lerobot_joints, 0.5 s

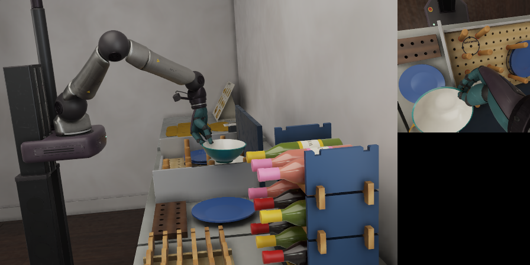R joints 42 55 63 96 -63 64 -91, 563 -59 216, 47 -53 -71, -47 53 -71, 1, tips 15 38 124, 24 53 125, 6 53 125, -10 43 56, -22 42 51. Torso joints 736. Base. Camera 494 -1586 556, 2 98 -19, 100 -4 -8
{"j1.pos": 41.8, "j2.pos": 55.1, "j3.pos": 63.4, "j4.pos": 95.6, "j5.pos": -62.9, "j6.pos": 64.4, "j7.pos": -90.8, "grip.pos": 1, "thumb_x.pos": 15.2, "thumb_y.pos": 37.5, "thumb_z.pos": 124.3, "index_x.pos": 24.0, "index_y.pos": 53.1, "index_z.pos": 125.1, "middle_x.pos": 5.7, "middle_y.pos": 53.0, "middle_z.pos": 125.4, "ring_x.pos": -10.1, "ring_y.pos": 43.4, "ring_z.pos": 55.8, "little_x.pos": -21.7, "little_y.pos": 41.6, "little_z.pos": 51.3, "t1.pos": 735.6, "forward.pos": 0.0, "left.pos": 0.0, "turn_left.pos": 0.0}

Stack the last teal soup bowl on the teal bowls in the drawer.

{"j1.pos": 17.2, "j2.pos": 60.4, "j3.pos": 57.4, "j4.pos": 79.4, "j5.pos": -62.3, "j6.pos": 71.5, "j7.pos": -64.9, "grip.pos": 0, "thumb_x.pos": 17.4, "thumb_y.pos": 60.6, "thumb_z.pos": 114.8, "index_x.pos": 21.3, "index_y.pos": 44.0, "index_z.pos": 121.4, "middle_x.pos": 5.2, "middle_y.pos": 42.7, "middle_z.pos": 120.2, "ring_x.pos": -10.2, "ring_y.pos": 43.7, "ring_z.pos": 55.5, "little_x.pos": -21.3, "little_y.pos": 41.6, "little_z.pos": 51.3, "t1.pos": 735.1, "forward.pos": 0.0, "left.pos": 0.0, "turn_left.pos": 0.0}
